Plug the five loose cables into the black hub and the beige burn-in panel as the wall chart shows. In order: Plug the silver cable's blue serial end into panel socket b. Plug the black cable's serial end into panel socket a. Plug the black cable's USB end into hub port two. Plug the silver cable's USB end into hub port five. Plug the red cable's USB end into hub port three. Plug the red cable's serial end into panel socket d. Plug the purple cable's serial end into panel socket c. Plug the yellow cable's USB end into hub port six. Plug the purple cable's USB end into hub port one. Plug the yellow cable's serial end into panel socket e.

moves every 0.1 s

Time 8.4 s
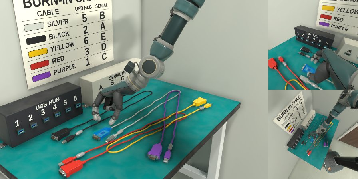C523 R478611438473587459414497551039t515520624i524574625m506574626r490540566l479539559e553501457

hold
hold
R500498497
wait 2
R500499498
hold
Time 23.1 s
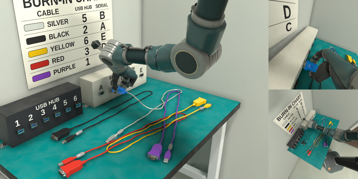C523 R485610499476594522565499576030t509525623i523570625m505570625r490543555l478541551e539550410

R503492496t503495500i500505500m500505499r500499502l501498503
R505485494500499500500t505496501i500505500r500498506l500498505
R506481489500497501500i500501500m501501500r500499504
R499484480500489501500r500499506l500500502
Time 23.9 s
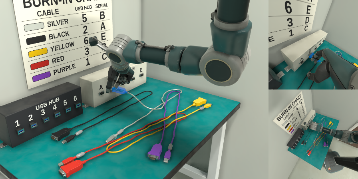C523 R478602481465593510529500596040t515519624i523574625m506574625r490540566l478539558e555552404

R476500463501470503500e526494505
R476500463501470503500e524491511
R476500464500471503500e520489516
R475503464500471501500e513488521
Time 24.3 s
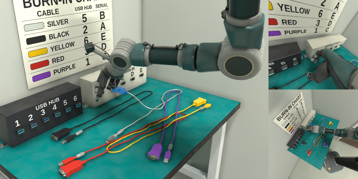C523 R468603465461592495487500599040t515519624i523574625m506574625r490540566l478539559e565549407

R474506464501470500500e507487526
R474509464501470499500e501486530
R474510463501470498500
R474511463501470497500
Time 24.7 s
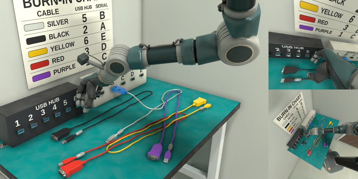C523 R458606451467593483451499587040t515519624i523574625m506574625r490540566l478539559e565543417

R474510465501472498500
R479508472501477498500
R485505480501483499500
R493502490500491499500
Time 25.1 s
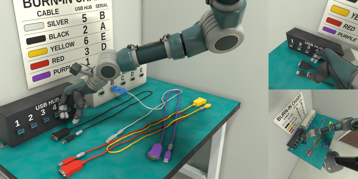C523 R450610439477594475425499566040t515519624i523574625m506574625r490540566l478539559e558538428

R499500496500497500500
R501499499
hold
hold
hold
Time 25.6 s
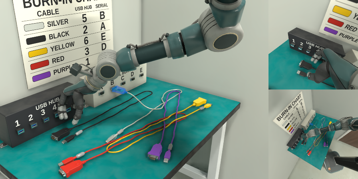C523 R449610438478594474423500564040t515519624i523574625m506574625r490540566l478539559e557538429

R496503498500499500500t500501500m500499500
R491508497t500508499i500497500m500496499r500500499l500500499
R487513497500499500500t500502500i501500500m500499500r499500500l500500501
R486516496500498500500t500508499i500496500m500496500r500500499l501500499
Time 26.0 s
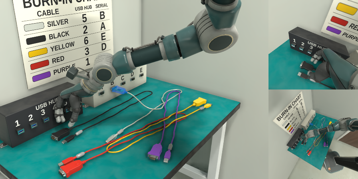C523 R446614438479594474422500563033t515524624i523573625m506572625r490540566l478539559e553539428

R490515497t500497500i500499500m500501500r500500501l501500501
R495515499m500506501
R497516501i500501500m500510502l500500501
R496516502m499511502
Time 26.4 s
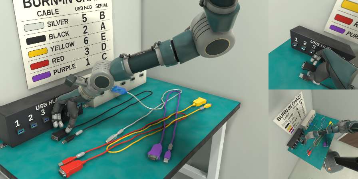C523 R444617436476594476422496562032t515521624i524572625m507565624r490540566l479539560e550541426

R496516501t500500501m499512502
R496516501m499513501
Rm498514501
Rm498515501
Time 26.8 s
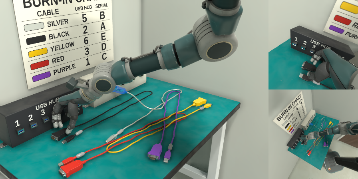C523 R444617436474594479422492562033t515521625i524572625m508568625r490540566l479539560e550543423

Rm498515501
Rm497515501
Rt500499500i500502501m497516501
Rt500494500i500506500m496521500
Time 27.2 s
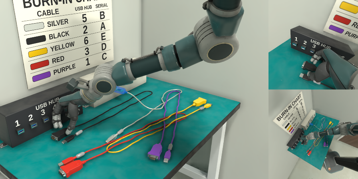C523 R444618436473594479423492563035t515521625i524573625m508571625r490540566l479539560e550543422

Rm496522499
Rm495522499
hold
Rm494519498
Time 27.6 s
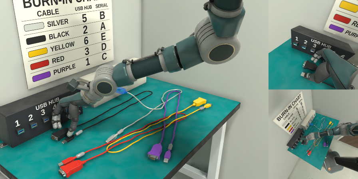C523 R445618435472593478423492564047t515516625i524578625m507577625r490540566l479539560e551544421

Rm494518498
hold
Rm494517498
Rm494516499
hold
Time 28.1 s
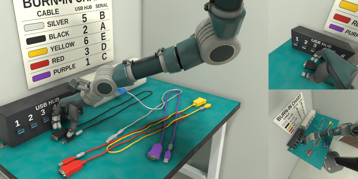C523 R445618434471593477424493564048t515515625i524578625m507580625r490540566l479539560e551544421

Rm493516499
hold
Rt500503500i500497500m497506500
R493511510499495494500t500506500i500495500m500498500
R494510509501494496500m500496500
R495508506501494498500t500505499i500495500m499497500
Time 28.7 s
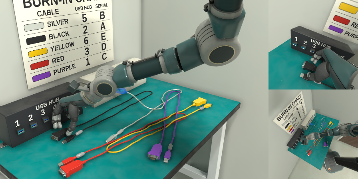C523 R444618436471594481423488563037t515520625i524574625m508570625r490540566l479539560e551545420

R496506503501495500500t500504499i500498500m498500500r500500499
R495504504500496500500t501510498i500495499m499499499r500500497l500500498
R495502505500497500500t500500501i500499500m499505501r500500499l501500500
R495501507499498500500t500498501m499508502r500500501l500500501
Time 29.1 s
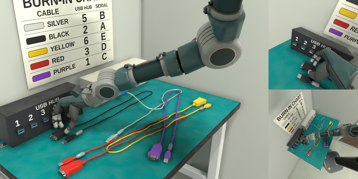C523 R443618438467593486421481558024t516527624i524569625m507562623r490540565l479539559e553546418

R495501506499498500500m499512503l500500501
R495500506m499514502
Rm499516502
Rm499517502
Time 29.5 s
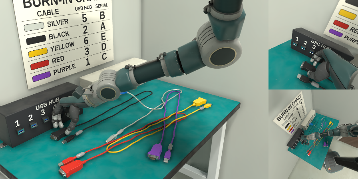C523 R443619438466593486420479557028t515523625i524570625m507563624r490540566l479539560e553545418

Rm498518502
Rm498519502
Rm498520502
Rm498520502
Rm498520501
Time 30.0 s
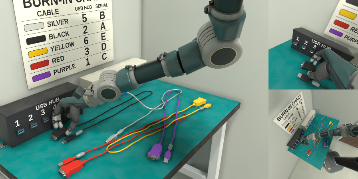C523 R444619437466593486420479557030t515523625i524570625m506566625r490540566l479539560e553545418

R494499507498500499500m498520501
R496500502499503503500m498520501
R498500498501505507500m497520501
R498501498502503507500
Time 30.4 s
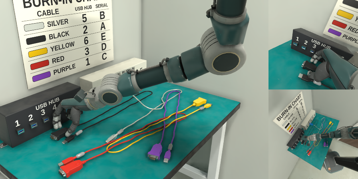C523 R444619436460591489424474559034t515523625i524570625m506575626r490540566l479539560e555549411

R499500501503501505500
R499500502501500501500m499509500
R500500502498500498500t499498500m499507500
R499500502496500496500m500504500
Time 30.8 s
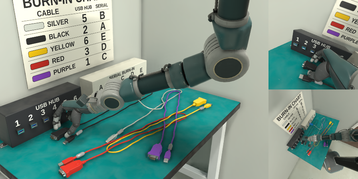C523 R444620436457590491425471559036t516524624i524570625m505580626r490540566l479539560e555550408

R499501501495500494500m500502500
R499502501494500493500m500500501
R499502501494500492500m501499500
R499503500494500492500m501498500
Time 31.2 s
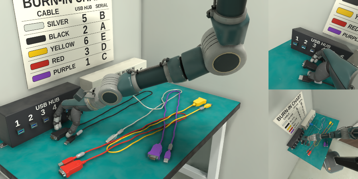C523 R444620436463592486424478561036t515523624i524570625m505578626r490540566l479539560e555548413

R499504499493499492500m500496500e491487527
R499503499493499492500m500497500e491486528
R500503499494499492500m500498499
Rm500498499
